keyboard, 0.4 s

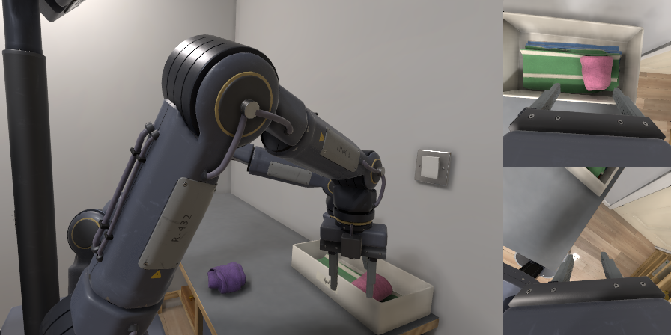R 199 289 504, 7 100 4, 91 -5 -40, 52. L 281 333 736, 32 93 16, 44 0 -90, 102. Base. Camera 1231, 1 14 99, 100 -4 0

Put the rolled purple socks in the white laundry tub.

L> a75 r4 w19 k1 j3
